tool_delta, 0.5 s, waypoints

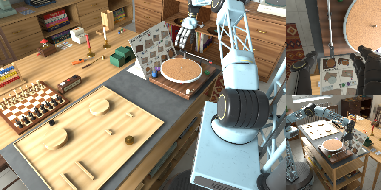R 314 697 1347, -8 99 -12, -70 -14 -70, 107, tips 0 -65 182, 30 85 179, 0 65 183, -30 82 180. Base. Camera 1709, -1 67 74, 100 1 0

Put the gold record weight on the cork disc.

R500500500500500500545t500472493i500540477m500525495r500542477 B500500500
